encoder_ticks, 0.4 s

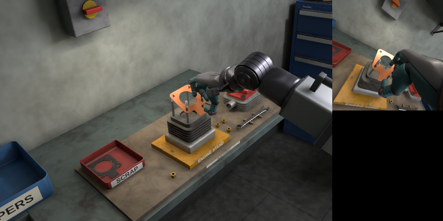R joints -19 110 72 -12 -55 22, 708 207 176, 32 13 -94, 95 -1 32, 25, tips 16 17 106, 16 79 105, 6 36 87, -10 35 83, -18 32 71. Torso joints 494. Base. Camera 30 644 658, 77 -37 -52, -49 -86 -11
1835,3304,72,1913,1417,2300,25,16,17,106,16,79,105,6,36,87,-10,35,83,-18,32,71,494,0,0,2048

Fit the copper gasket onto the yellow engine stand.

1752,3321,116,1629,1195,2575,25,16,17,106,16,79,105,6,36,86,-9,31,78,-18,32,71,494,0,0,2048
